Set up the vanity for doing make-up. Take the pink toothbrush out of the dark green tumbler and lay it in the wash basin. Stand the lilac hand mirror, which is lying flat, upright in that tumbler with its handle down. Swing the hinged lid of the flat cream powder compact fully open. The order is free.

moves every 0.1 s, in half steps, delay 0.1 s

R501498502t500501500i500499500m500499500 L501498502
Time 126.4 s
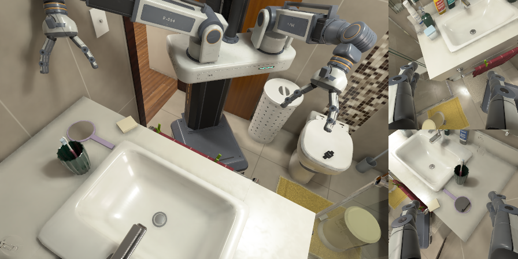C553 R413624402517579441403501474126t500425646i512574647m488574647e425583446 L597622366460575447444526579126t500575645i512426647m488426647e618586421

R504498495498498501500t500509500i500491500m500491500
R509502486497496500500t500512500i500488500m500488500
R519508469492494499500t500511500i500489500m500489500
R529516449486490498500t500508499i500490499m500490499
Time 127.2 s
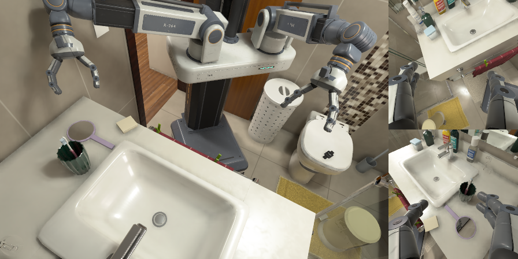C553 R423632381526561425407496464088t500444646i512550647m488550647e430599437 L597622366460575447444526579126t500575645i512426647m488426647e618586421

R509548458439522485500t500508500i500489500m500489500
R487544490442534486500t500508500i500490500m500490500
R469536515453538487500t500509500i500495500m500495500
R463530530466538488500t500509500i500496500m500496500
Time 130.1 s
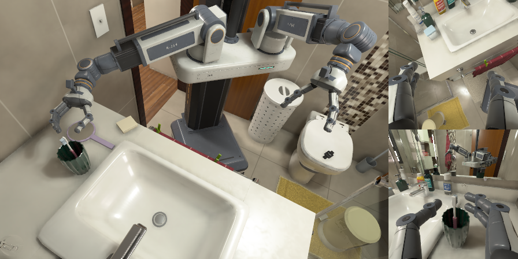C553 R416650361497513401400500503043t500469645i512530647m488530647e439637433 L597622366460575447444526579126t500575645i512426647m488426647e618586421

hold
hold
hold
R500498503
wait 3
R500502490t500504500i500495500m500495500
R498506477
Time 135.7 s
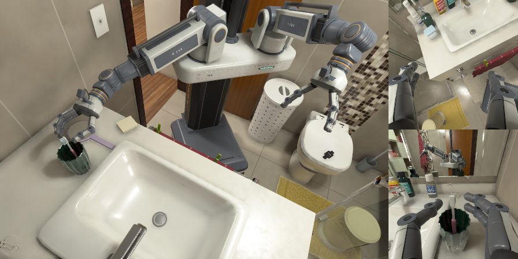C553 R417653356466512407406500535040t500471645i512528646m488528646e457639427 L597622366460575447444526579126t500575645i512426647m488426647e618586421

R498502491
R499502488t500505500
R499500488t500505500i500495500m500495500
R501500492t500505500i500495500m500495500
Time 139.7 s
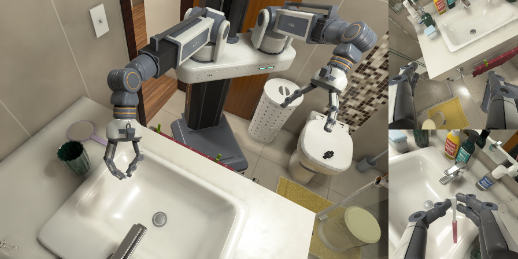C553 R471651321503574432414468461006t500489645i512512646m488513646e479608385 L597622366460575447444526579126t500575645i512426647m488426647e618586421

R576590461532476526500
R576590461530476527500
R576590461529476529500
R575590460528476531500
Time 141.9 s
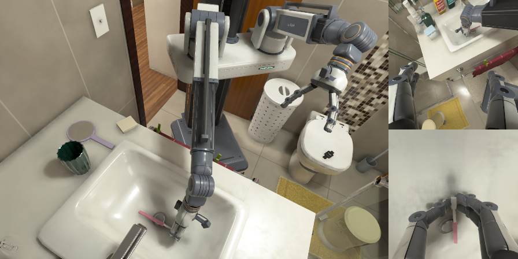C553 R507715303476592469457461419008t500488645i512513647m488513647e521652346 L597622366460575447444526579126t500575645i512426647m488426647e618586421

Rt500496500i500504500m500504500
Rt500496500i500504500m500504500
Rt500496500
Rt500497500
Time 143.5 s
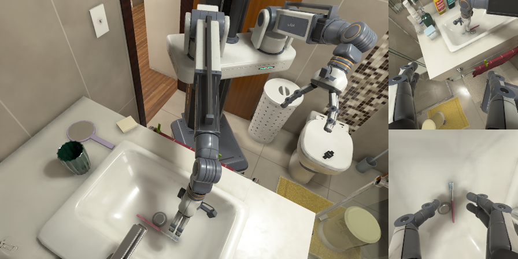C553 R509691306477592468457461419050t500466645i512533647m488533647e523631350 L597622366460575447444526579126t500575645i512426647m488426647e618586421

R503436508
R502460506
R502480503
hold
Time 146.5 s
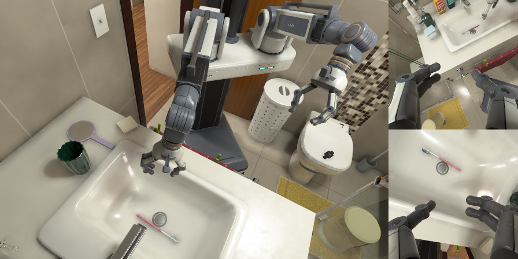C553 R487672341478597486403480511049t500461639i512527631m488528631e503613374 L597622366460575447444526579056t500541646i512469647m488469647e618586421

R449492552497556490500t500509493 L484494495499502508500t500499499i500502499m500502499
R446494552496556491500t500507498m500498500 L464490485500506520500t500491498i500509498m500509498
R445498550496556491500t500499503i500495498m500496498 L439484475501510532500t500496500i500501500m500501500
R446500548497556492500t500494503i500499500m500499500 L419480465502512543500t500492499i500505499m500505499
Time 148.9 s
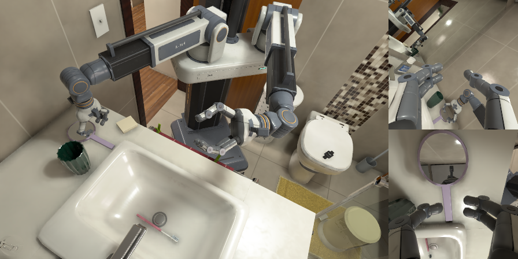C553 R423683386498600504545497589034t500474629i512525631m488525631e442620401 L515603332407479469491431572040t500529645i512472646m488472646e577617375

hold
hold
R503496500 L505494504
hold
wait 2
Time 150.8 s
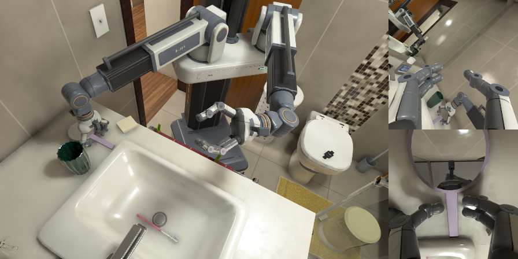C553 R421696383501600502543498590030t500476630i512523631m488522631e438631398 L516603332407479469491431572040t500529645i512472646m488472646e577616375

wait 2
R501498502
R501500502
R501502502
R502502503
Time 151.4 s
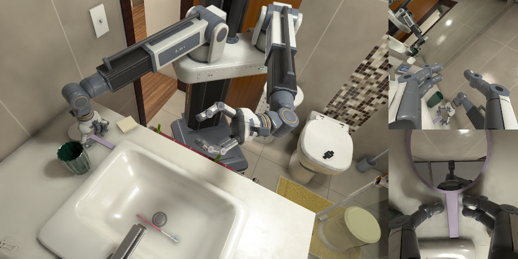C553 R421697383501600502543498590030t500476630i512523631m488522631e438632398 L516603332407479469491431572040t500529645i512472646m488472646e577616375

R502502503
R503502500
R501496502
hold
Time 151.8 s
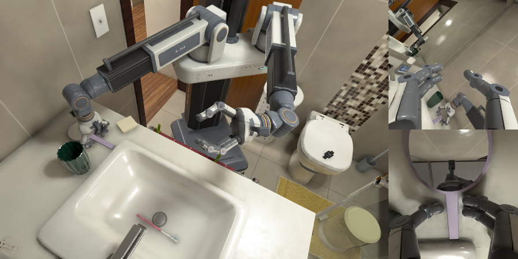C553 R421697383501600502544498590029t500476629i512523631m488522631e438632398 L516603332407479469491431572040t500529645i512472646m488472646e577616375

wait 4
R503498500t500506500i500495500m500495500
R503500500
Ri500495500m500495500
Rt500503500i500495500m500495500
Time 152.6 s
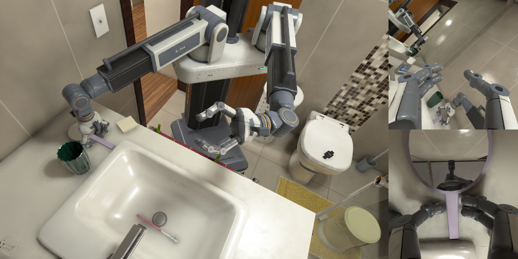C553 R421697382501600502543498590021t500481629i512519631m488519631e438632398 L516603332407479469491431572040t500529645i512472646m488472646e577616375

Rt500497500i500495500m500499500
Rt500500499i500497499m500497499
R501500502t500508495i500492496m500492496
Rt500517490i500488492m500486492
Rt500518489i500487492m500486492
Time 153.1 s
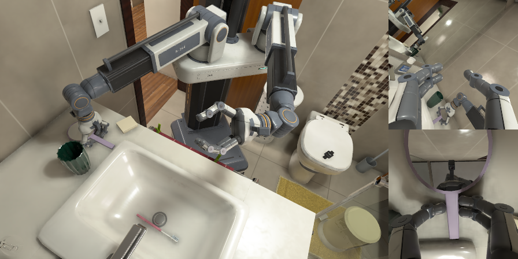C553 R421698383501600502544498590017t500481628i512516630m488515630e438632398 L516603332407479469491431572040t500529645i512472646m488472646e577616376

Rt500519489i500485492m500485492
Rt500518490
Rm500484492
hold
R501492502
R501486502
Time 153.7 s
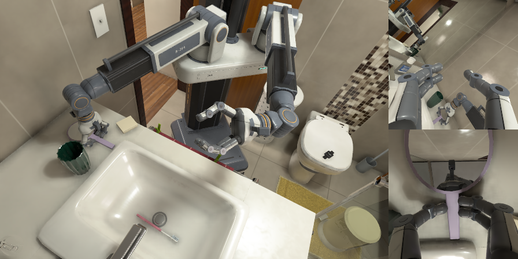C553 R421697382501600502543498590016t500482628i512516630m488515630e439632398 L516603332407479469491431572040t500529645i512472646m488472646e577616375

R501478502
R503468500502502499500
R503456500
R503450500
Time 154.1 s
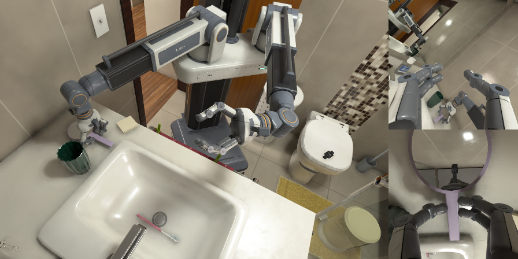C553 R421692382502600503544497590016t500482629i512515630m488515630e438628398 L516603332407479469491431572040t500529645i512472646m488472646e577616375

R501454502
R501466502
R501480502
hold
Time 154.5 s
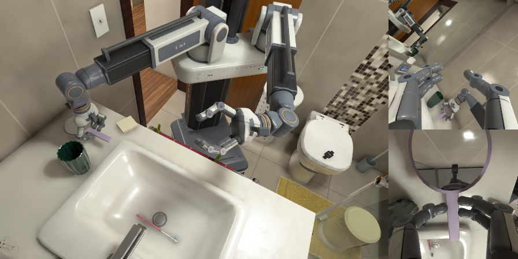C553 R421685382502600503544497590016t500482629i512515630m488515630e438622398 L516603332407479469491431572040t500529645i512472646m488472646e577616375

hold
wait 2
R505482504
R508462504498498501500
R515432504497494500500
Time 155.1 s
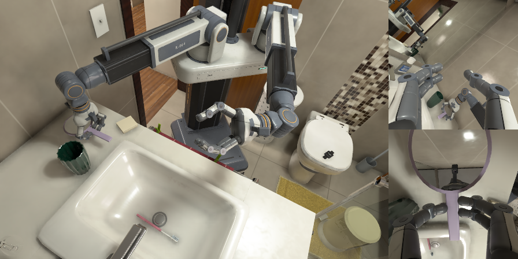C553 R422683383502600503544497590016t500482629i512515630m488515630e439620399 L516603332407479469491431572040t500529645i512472646m488472646e577616375

R520414503493486498500
R521418502486472495500
R520434500477460492500
R522446496474454492500
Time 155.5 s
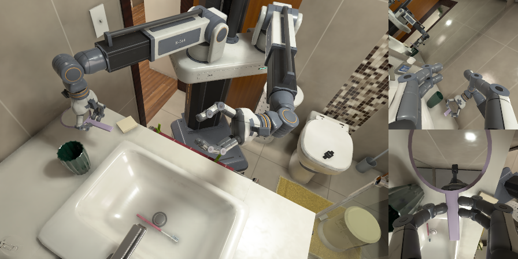C553 R426668382504600496530503595016t500482629i512515630m488515630e441607403 L516603332407479469491431572040t500529645i512472646m488472646e577616375

R525452494472454493500
R529456489469454495500
R534460485468454497500
R537464480469456498500
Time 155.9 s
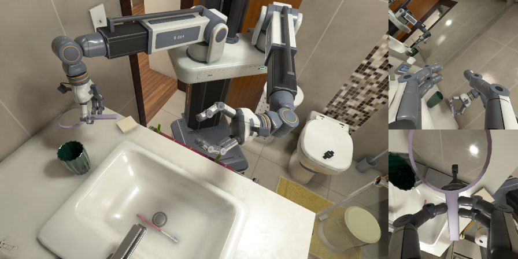C553 R430660380512597480502520598016t500482629i512515630m488515630e441603409 L516603332407479469491431572040t500529645i512472646m488472646e577616375

R541468475468458501500
R543474474465458503500
R544476472464458505500
R546476471464460505500
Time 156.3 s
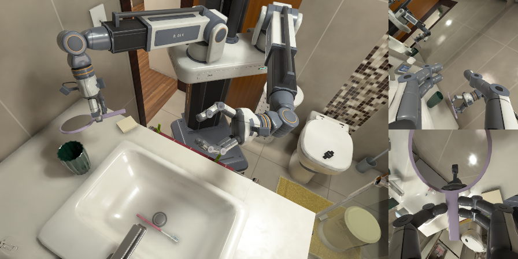C553 R440653374522589461469544584016t500482629i512515630m488515630e445602414 L516603332407479469491431572040t500529645i512472646m488472646e577616375

R546478468462462506500 L501498502
R545480467460464510500 L500508503496498498500
R547482466458464511500 L494524502489496496500
R549486462458466514500 L487548502479494488500
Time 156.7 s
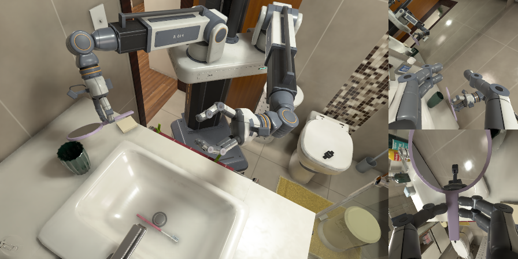C553 R448649367530580447448560561016t500482629i512515630m488515630e448604415 L515604332407479468491431572040t500529645i512472646m488472646e577617376

R546490458456470515500 L481570501471492484500
R545494457455472516500 L474590502463492480500
R546496454454474519500 L471600501458490476500
R545502450455478520500 L474596502459490475500
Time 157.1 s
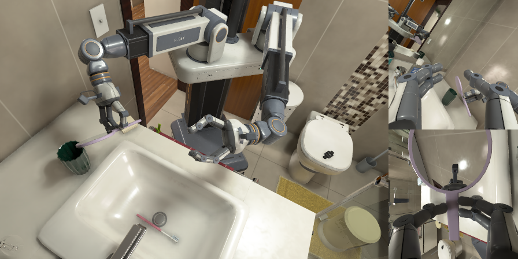C553 R458647358536564433431567527016t500482629i512515630m488515630e454609416 L511618332407483468481448583040t500529645i512472646m488472646e574627376

R544506448455480523500 L477582502466492478500
R544510445453484524500 L484558502475496483500
R543512444452486526500 L491536502486498491500
R543516441453490527500 L497516502492498496500
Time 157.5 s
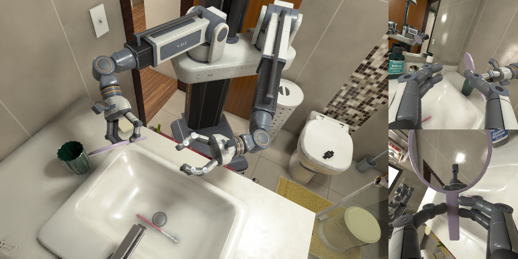C553 R467649346538546420419559495016t500482629i512515630m488515630e460619413 L506636332407488466470474592040t500529645i512472646m488472646e570639376

R544518438454494532500
R542518436457498532500
R540518440458500531500
R533514453469502525500t500518488m500485492
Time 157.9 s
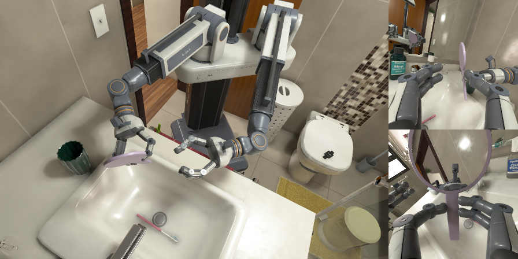C553 R475652332535527410410535475016t500482629i512515630m488515630e469632407 L505638332407489466469478592040t500529645i512472646m488472646e569641376

R523510471480504517500
R512502486489502508500
hold
hold
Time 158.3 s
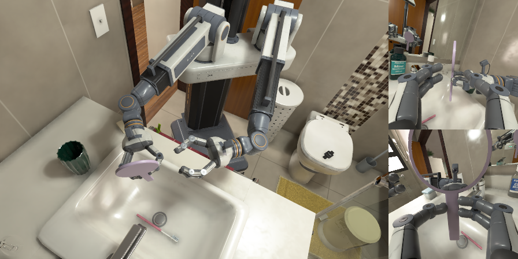C553 R480655325531515406406518472016t500482629i512515630m488515630e474639402 L505638332407489466469478592040t500529645i512472646m488472646e569641376

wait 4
R501496504
hold
hold
R501496502
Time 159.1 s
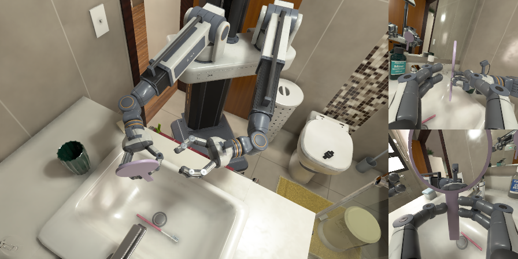C553 R480655325531515406406518472016t500482629i512515630m488515630e474639402 L505638332407489466469478592040t500529645i512472646m488472646e569641376

L501496502t500496500i500504500m500504500
L489494498i500505500m500505500
L474492492499502498500t500496500
L454488484t500496500i500505500m500505500
L441486481t500496500i500504500m500504500
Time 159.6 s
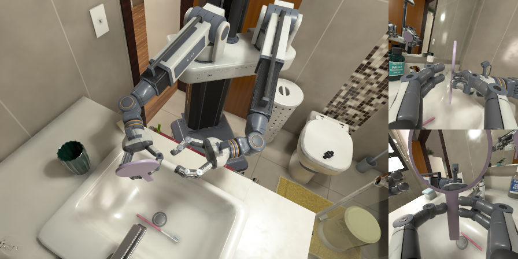C553 R480655325531515406406518472016t500482629i512515630m488515630e474639402 L502638330406489466469478593031t500525645i512477646m488477646e567641375

L439486481497500500500t500498500i500501500m500501500
L441488481t500492498i500506499m500506499
L454492484500500500500t500498500i500502500m500502500
L466494491t500493498i500506498m500506498
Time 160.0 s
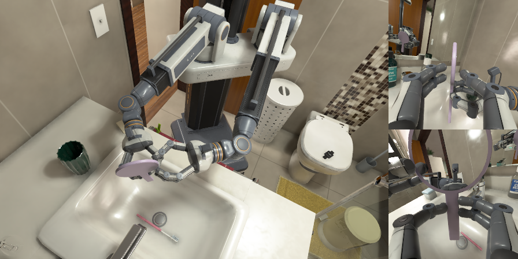C553 R480655325531516406406518472016t500482629i512515630m488515630e474639402 L488635325406489467470479593020t500518644i512482646m488482646e554639369

L485494496t500502501i500499500m500499500
L496494501i500499501m500499501
hold
hold
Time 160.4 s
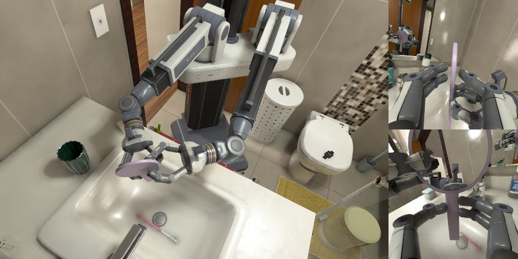C553 R480655325531515406406518472016t500482629i512515630m488515630e474639402 L485635324406489467470479593022t500520645i512481647m488481647e552639368

Lt500497500i500504500m500504500
Lt500496500i500505500m500505500
Li500505500m500505500
Lt500496500i500505500m500505500
Lt500496501i500505500m500505500
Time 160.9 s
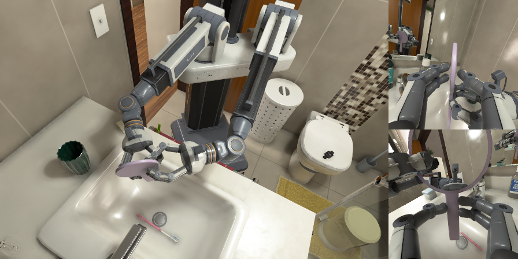C553 R480655325531515406406518472016t500482629i512515630m488515630e474639402 L485635324406489467469479593014t500516645i512486647m488486647e552639368

Lt500496501i500505500m500505500
Lt500496500i500505500m500506500
Lt500494500i500506500m500501500
Lt500494497i500505498m500505498
Lt500482491i500514493m500514493
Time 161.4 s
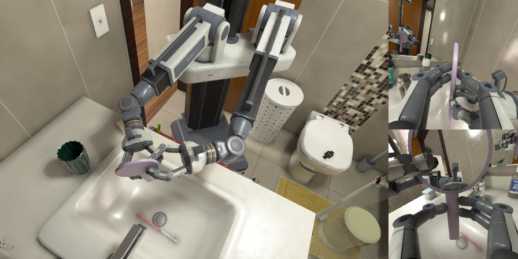C553 R480655325531515406406519472016t500482629i512515630m488515630e474639402 L485635324406489467469479593005t500512646i512491648m488490647e552639368

Lt500472482i500522487m500524487
Lt500469480i500525486m500526486
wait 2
Rt500512493i500487495m500487496
Rt500504506i500501508m500501509
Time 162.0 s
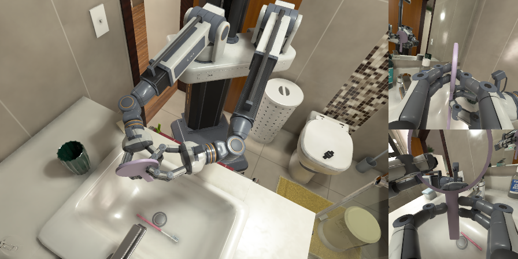C553 R480655325531515406406518472016t500482629i512515630m488515630e474639402 L485635324406489467469479593002t500510645i512492646m488491646e552639368

Rt500478519i500528519m500529519
Rt500455518i500551516m500551516
Rt500446509i500554507m500553506 Lm500527485
Rt500465500m500535498
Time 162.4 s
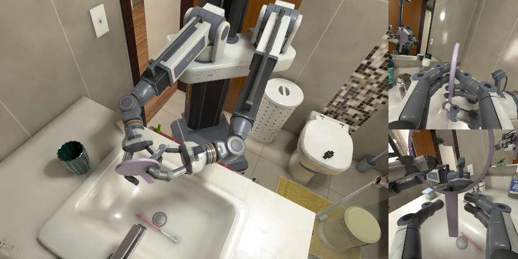C553 R480655325531515406406518472079t500454649i512549650m488550650e474639402 L485635324406489467469479593002t500509644i512492647m488490647e552639368

Rt500484498
Rt500494498
Rt500496499
Rt500496499
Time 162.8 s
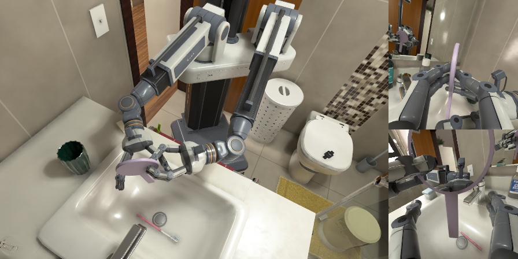C553 R480655325531515406406518472126t500428647i512574647m488573647e474639402 L485635324406489467469479593002t500509644i512492647m488490647e552639368

R499496508t500507499i500492500m500492500
R495494521t500511500i500488500m500488500
R490490540t500511500i500489500m500489500
R485486561t500508499i500490499m500490499
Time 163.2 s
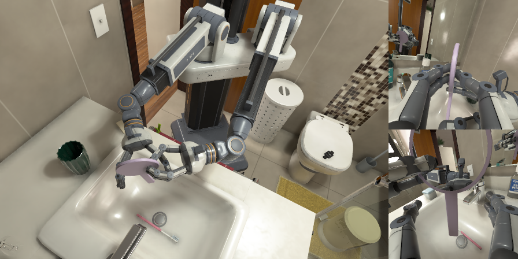C553 R479654327531515406406518472113t500434646i512564647m488564647e473638406 L485635324406489467469479593002t500509644i512492647m488490647e552639368

R490482577498488504500t500507499i500489499m500490499 L508496507497504500500t500471482i500525485
R507480584493466510500t500506500i500489500m500489500 L518498514492508496500
R522480583488448514500t500506500i500488500m500488500 L537500527486518491500
R530478585486440515500t500507500i500487500m500488500 L558500542478528484500
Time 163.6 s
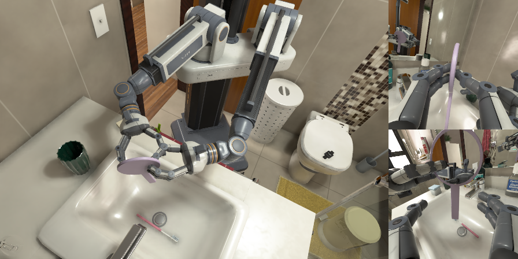C553 R478652341540515410409515462094t500442646i512553646m488554646e469636414 L487635326405490470472482594002t500509645i512492646m488490647e553638367

R534476587485438513500t500508500i500488500m500488500 L574500553473538477500
R536476585485436513500t500508500i500488500m500488500 L583502558473542473500
R535470574487438512500t500508500i500488500m500488500 L585502561477544472500
R534458557488442511500t500509500i500489500m500488500 L584502563480544470500
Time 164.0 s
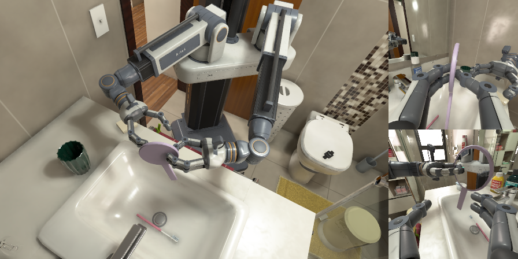C553 R486647361576512436436499423069t500451646i512538647m488538647e457633416 L503637338400504497497503600002t500509645i512492646m488491647e571631363

R529456536490454507500t500509500i500495500m500495500 L581502562483544467500
R521464519494468505500t500510500i500496500m500495500 L580500561488542467500
R513476508496482501500t500512500 L568500552491536472500
Rt500503500i500497500 L550498538495526479500
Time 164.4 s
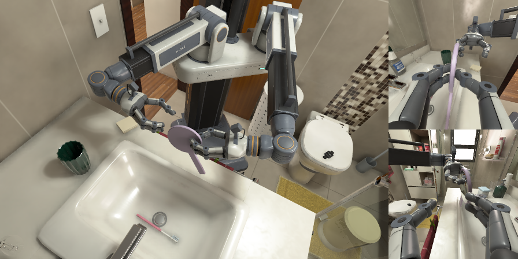C553 R491640368590514458459492409052t500461646i512530647m488530647e454628411 L517638349405524521525511596002t500509645i512492646m488491647e579623361

Rt500513497i500488497m500489497 L529498523499516488500
Rt500502500i500499500m500499500 L513498510501508494500
Rt500513497i500493498m500492498
Rt500499501i500505501m500505501
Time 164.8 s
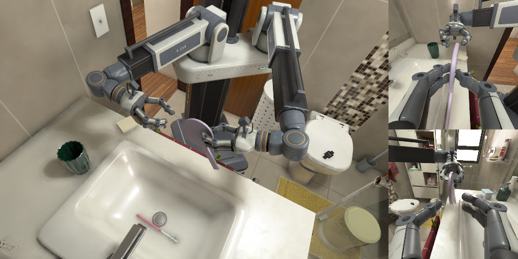C553 R492639368591513461462491408035t500471645i512524646m488524646e454628409 L524639354412534533538509592002t500509645i512492646m488491647e582619359

Ri500504501
hold
hold
R501496502 L500496503
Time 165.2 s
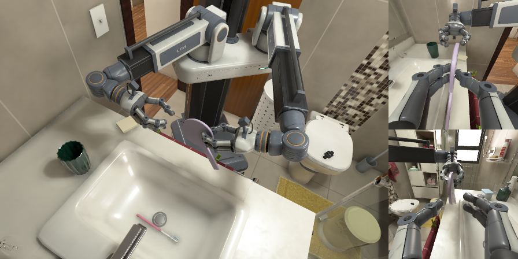C553 R492639368591513461462491408038t500472645i512527646m488527646e454628409 L524639354412534533538509592002t500509645i512492646m488491647e582619359

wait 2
Lt500472483i500526485m500527485
hold
R504498502t500504500i500496500m500496500
R516500501500504500500t500505500i500495500
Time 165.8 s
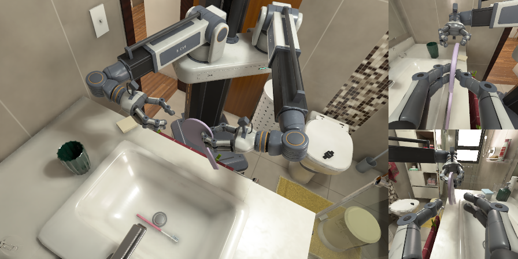C553 R492639368591513461461491408038t500472645i512527647m488527646e454628409 L524639354412534533538509592002t500510645i512492646m488491647e581618359

R532504499502510499500t500505500m500496500
R552506496502514499500t500505500i500495500m500496500
R564508490500516500500t500505500i500495500m500496500
R566508481500512500500m500496500
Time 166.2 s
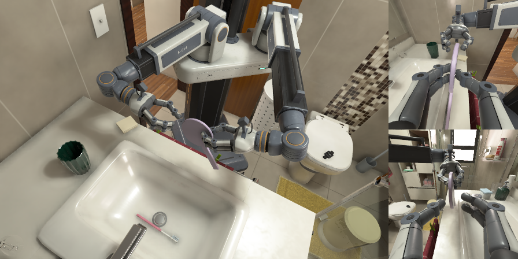C553 R501641366587513453454492412026t500478645i512521647m488522646e464629413 L524639354412534533538509592002t500510645i512492646m488491647e581618359

R559506476t500503499m500498500
R548504477499502498500t500510497i500493498m500493498
R534502482t500500501i500500501m500499500
R518500491t500498501i500501500
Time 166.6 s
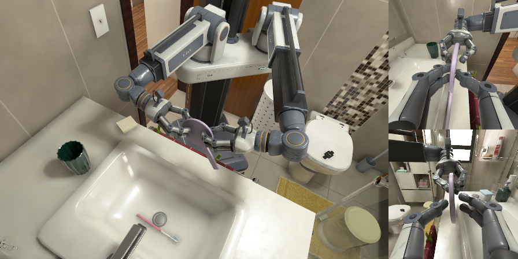C553 R511642361586512451451492413015t500485644i512516646m488517645e473630411 L524639354412534533538509592002t500510645i512492646m488491647e581618359

R507498500i500503501
Rm500501501
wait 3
Rt500505500i500495500m500495500
hold
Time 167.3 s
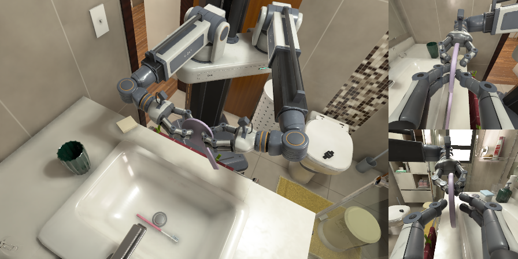C553 R512642361586512450451492413021t500480646i512519647m488519647e474631411 L524639354412534533538509592002t500510645i512492646m488491647e581619359

Rt500505500i500495500m500495500
Rt500505500i500495500m500495500
Rt500505500i500495500m500495500
Rt500505500i500495500m500495500
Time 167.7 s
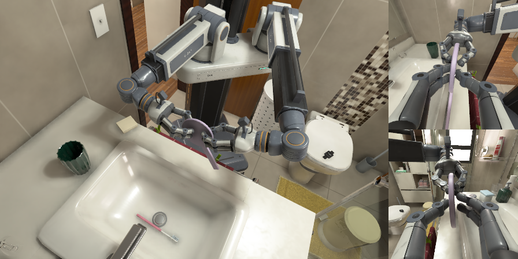C553 R512642361586512450451492413011t500486646i512513647m488514647e474631411 L524639354412534533538509592002t500510645i512492646m488491647e581619359

Rt500501500i500494500m500494500
Rt500501500i500499500m500499500
Rt500513494i500490496m500491496
Rt500526486i500482491m500483491
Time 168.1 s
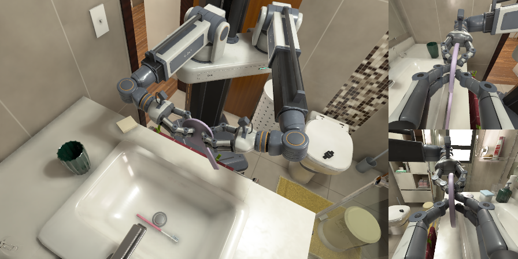C553 R512642361586512450451492413005t500487646i512510647m488510647e474631411 L524639354412534533538509592002t500510645i512492646m488491647e582618359

Rt500533479i500475486m500476486
hold
Ri500475486m500475487
hold
hold
Lt500473484i500527484m500527484
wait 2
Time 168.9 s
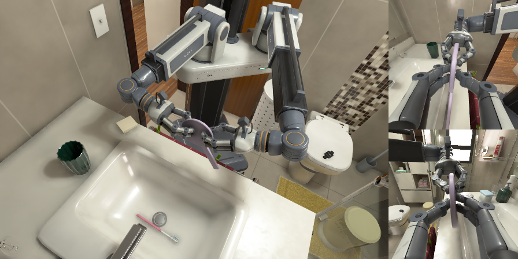C553 R512642361586512450451492413001t500490645i512509647m488509646e474631411 L524639354412534533538509592002t500510645i512492646m488491646e581619359

R500498503
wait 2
Lt500479489i500521489m500521489
Lt500492497i500507497m500508497
Lt500501500i500499500m500499500
